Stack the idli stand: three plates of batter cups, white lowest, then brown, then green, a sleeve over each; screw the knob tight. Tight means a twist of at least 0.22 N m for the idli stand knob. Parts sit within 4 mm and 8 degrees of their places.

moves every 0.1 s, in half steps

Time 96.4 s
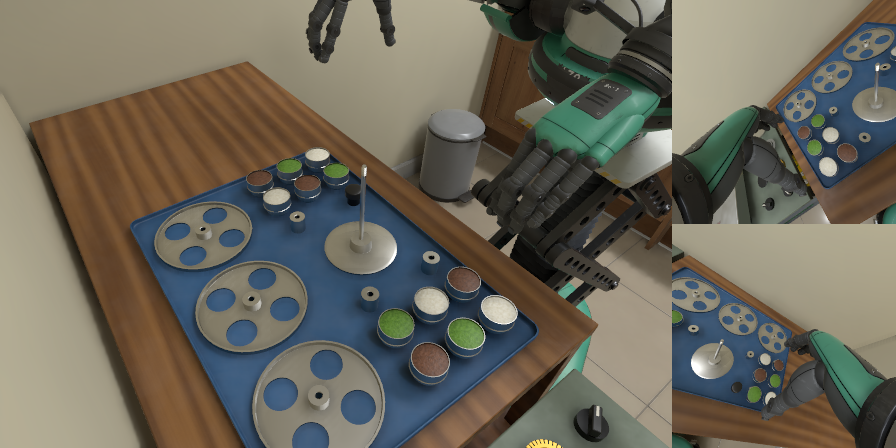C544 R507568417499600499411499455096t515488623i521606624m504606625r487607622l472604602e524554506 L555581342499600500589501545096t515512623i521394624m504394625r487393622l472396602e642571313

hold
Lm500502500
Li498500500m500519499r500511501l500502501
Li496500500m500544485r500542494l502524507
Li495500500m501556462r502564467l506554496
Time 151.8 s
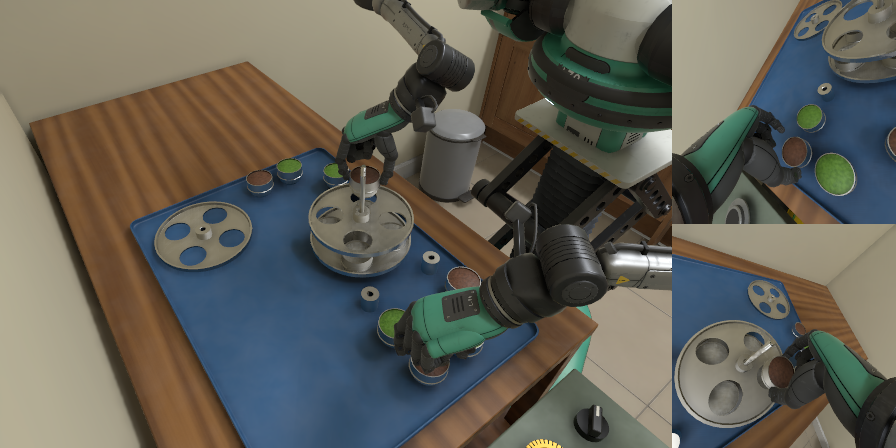C544 R511615398500600500403500523031t515515624i516576625m506545562r490542556l478542551e520561475 L529631323500600500600500494042t515492624i515414626m507456574r490460566l479461559e637579314

R500526503
R501530504 L501512501
R503526503 L503526500t500497500i500502500
R503518503 L503532500t500495500e499504501
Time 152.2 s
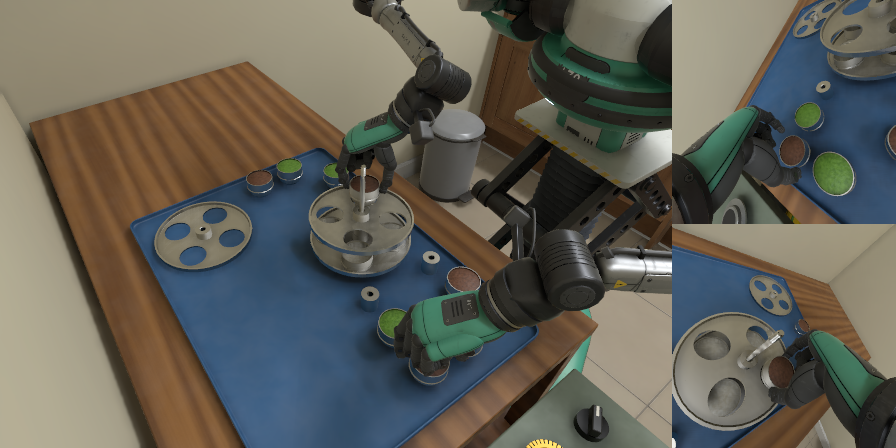C544 R511621398500600500403500523031t515515624i516576625m506545562r490542556l478542551e520564476 L530634323500600500600500494042t515492624i515415626m507456574r490460566l479461559e637580314

R504512504t501513499i500486498r500501500 L500526500t500490500i500507500m500500498r500500498l500500499e497500500
Rt500504500i500495500r500501500 L500514500t500495500i500503500m499500500r500500501l500501500
Rt499499500i500501500r500499500 Lt500492500i500508500r500500501
R500502503r500499500 Lt500499500i500511500r500500501l500500501
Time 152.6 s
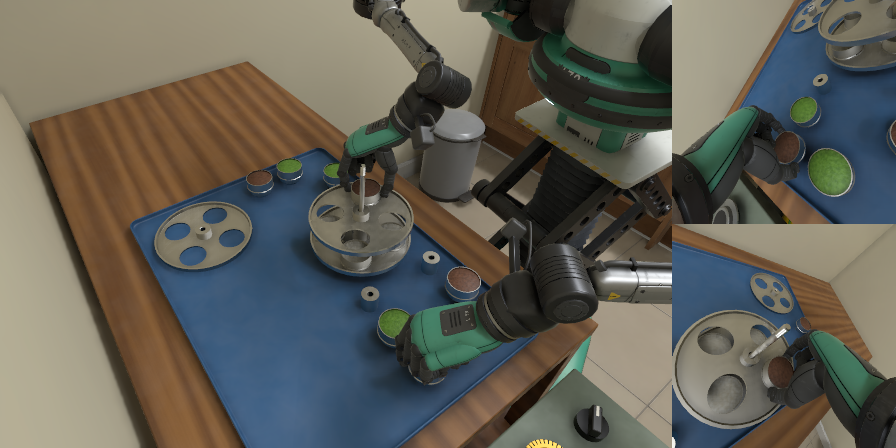C544 R511622398500600500403500523032t516514625i515577626m506545562r490543556l478542551e520565476 L530638323500600500600500494032t515485624i515419626m506456574r490460566l479461559e637580314

Rt499498500i501502500 Lt500501500i500502500
Rt499498500i500502500 Lt501494499i501505499m500500499r500500499l500499499
Rt499495500i500507500m500500502r500500501l500499501 Lt501484498i501509498m501500497r500500497l501500497
Rm500499506r500499504 Lt501481497i501515497l501500497
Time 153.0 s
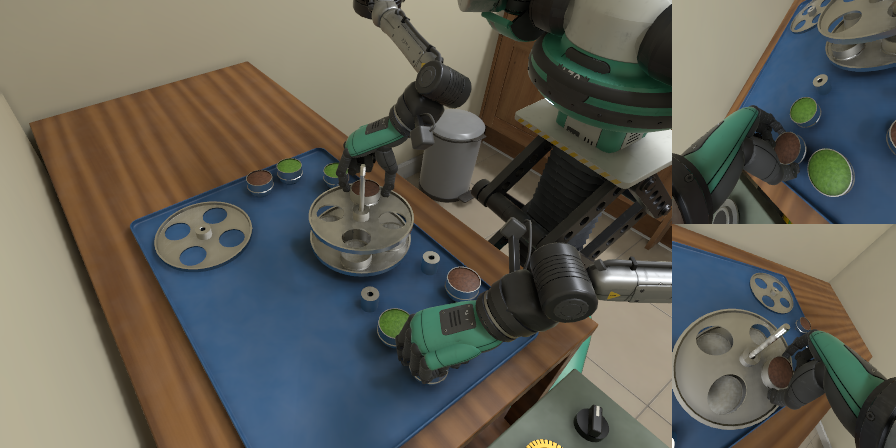C544 R511623399500600500403500523035t515512625i516579626m506545562r490542556l478542551e520565476 L530638323500600500600500494031t515486624i515422626m506456574r490460566l478461559e637580315

Rt500497500m500498507r500499507l501498505 Lm500500497r500500497l501499497
Ri499502500m500499508l501499504 Lt501482497i502518497m500500497r500500497l501500498
R500496503m500500506r500499504l501499506 L500496500m500500497r500500497l500500498
R496484513r500499503 L500480506m500500497r500500497l500500498
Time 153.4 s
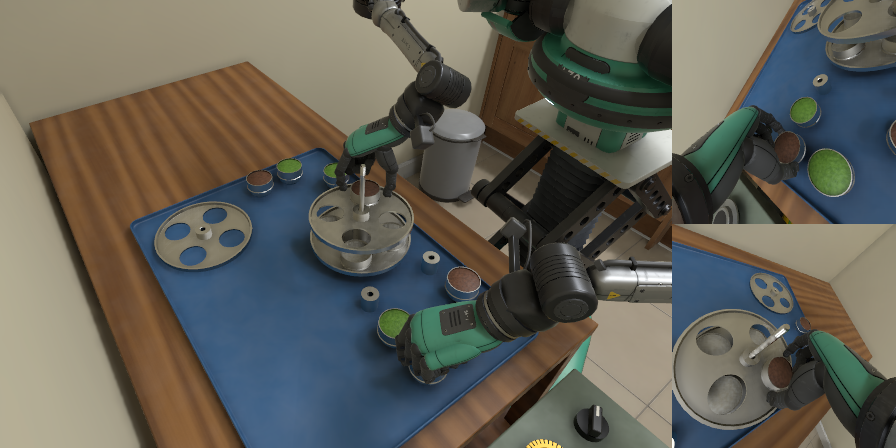C544 R511622399500600500403500523041t515508625i515585626m506543571r490541562l478540555e520565476 L530638323500600500600500494029t515483624i515422625m506456570r490460562l479460556e637580315

R489470526500498500500m500500502r500500502l500499504 L497460514m500500497r500500497l500500498
R473464546500482500500m500500501r500500502l500500502e497476567 L492436526500502500500
R459464563499464499500r500500502l500500501e502474602 L488418536499504499500m500500497r500499497l500499498
R449476567499452499500 L481410548499506499500
